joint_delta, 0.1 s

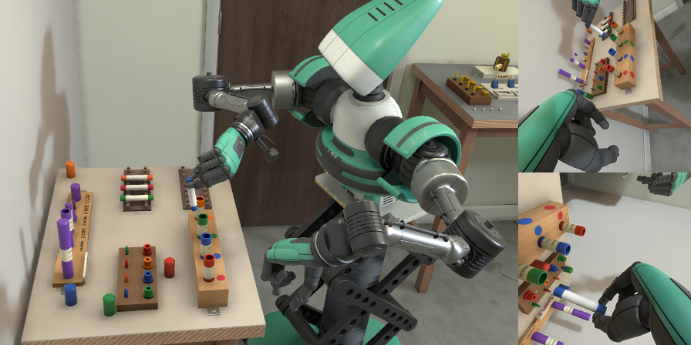R joints 93 25 -73 118 31 -77 -5, 535 48 190, 83 -26 -49, 30 95 0, 2, tips 16 34 124, 16 59 125, 7 44 66, -10 42 59, -21 41 53. L joints 95 68 -57 69 112 -97 -72, 526 422 186, 18 3 -98, -23 97 -1, 14, tips 15 -26 125, 15 -67 126, 6 -43 74, -10 -40 66, -22 -39 59. Torso joints 220. Base. Camera 956 1001 843, -45 -73 -51, -88 47 9

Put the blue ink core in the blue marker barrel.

R513415438467380482527498t501509497i502491497m500500498r499501498l500501498 L500500500501500500501499t499500500i500500500m500500501r500500500l500500500 B500500500
